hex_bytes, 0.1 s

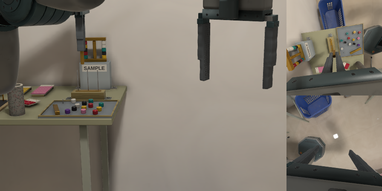R 181 207 948, 0 100 0, 80 0 -60, 128. L -228 249 1706, 0 100 -2, -7 -2 -100, 12. Camera 1244, -1 25 97, 100 2 0

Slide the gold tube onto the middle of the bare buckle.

80080080080080080000080A7F47F9800800800EF9
